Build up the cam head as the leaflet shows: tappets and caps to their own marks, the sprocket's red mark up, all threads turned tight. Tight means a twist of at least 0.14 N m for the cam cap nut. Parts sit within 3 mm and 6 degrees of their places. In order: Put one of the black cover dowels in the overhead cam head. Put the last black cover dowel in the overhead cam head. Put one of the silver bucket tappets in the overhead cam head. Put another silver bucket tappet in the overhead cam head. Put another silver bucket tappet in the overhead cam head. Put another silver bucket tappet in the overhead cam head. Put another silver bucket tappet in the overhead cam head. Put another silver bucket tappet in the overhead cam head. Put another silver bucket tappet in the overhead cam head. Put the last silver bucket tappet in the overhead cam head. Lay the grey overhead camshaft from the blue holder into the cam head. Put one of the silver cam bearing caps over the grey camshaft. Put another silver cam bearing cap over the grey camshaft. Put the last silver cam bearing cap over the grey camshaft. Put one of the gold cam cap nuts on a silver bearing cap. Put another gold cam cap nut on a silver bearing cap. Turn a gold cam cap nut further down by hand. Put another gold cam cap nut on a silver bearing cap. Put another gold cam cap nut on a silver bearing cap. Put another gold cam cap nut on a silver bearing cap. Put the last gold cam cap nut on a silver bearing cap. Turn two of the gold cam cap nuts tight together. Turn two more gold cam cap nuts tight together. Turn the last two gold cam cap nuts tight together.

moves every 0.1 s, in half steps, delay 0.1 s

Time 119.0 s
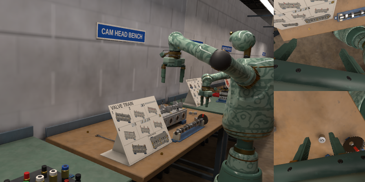C509 R638605732500600500541500409048e706532758 L548540574500600500588500548110e590505518

R440566471e432572492
R460556480
R479542492
R493524498
hold
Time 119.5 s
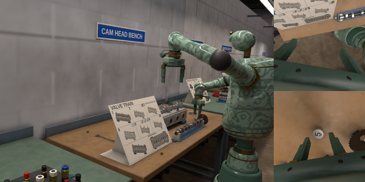C509 R626621726501600500541500409048e690551756 L548540574500600500588500548110e590505518

hold
hold
R500508503
R501518504
R501524504
R501524501
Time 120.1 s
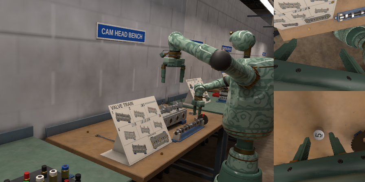C509 R626623727501600500541500409048e690552756 L548540574500600500588500548110e590505518

R500522500
R500520500
R501512499
hold
hold
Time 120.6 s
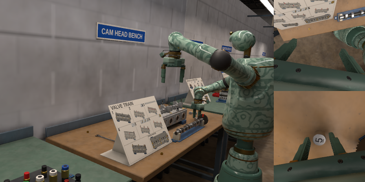C509 R626629727500600500541500409048e690555755 L548540574500600500588500548110e590505518

R500498500501500501460
R500498500501500501460
R500500500500500500460
hold
hold
